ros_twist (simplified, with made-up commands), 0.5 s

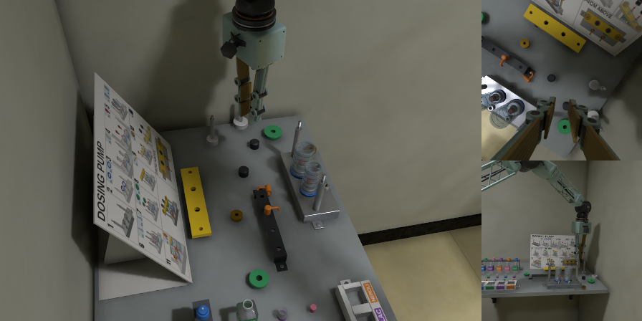R 426 -856 165, -1 2 -100, 42 -91 -2, 28. Base. Camera 658 -42 885, -18 -66 -73, -98 22 4

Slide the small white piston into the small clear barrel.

twist: {linear: {x: 0.141, y: -0.126, z: -0.044}, angular: {x: 0.00, y: 0.00, z: -0.31}}
gripper: {position: 0.028}
cmd_vel: {linear: {x: 0.000, y: 0.000}, angular: {z: 0.000}}
